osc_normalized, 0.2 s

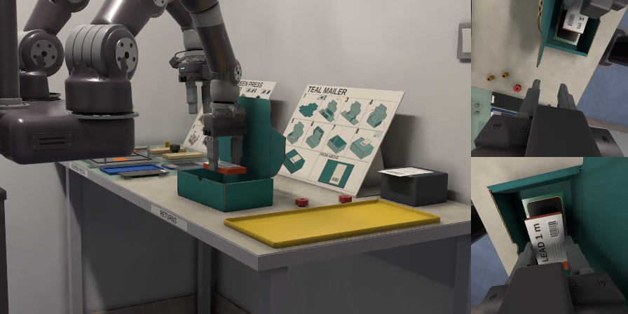R 459 10 88, 0 0 -100, 100 -2 0, 54. L 496 185 209, 0 -11 -99, -100 -5 1, 34. Base. Camera -414 -1302 352, 56 81 -15, 82 -57 1

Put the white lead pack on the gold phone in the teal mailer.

[-0.001, -0.003, -0.098, 0.000, 0.000, 0.000, -0.09, 0.000, 0.000, 0.000, 0.000, 0.000, 0.000, 0.27, 0.000, 0.000, 0.000]
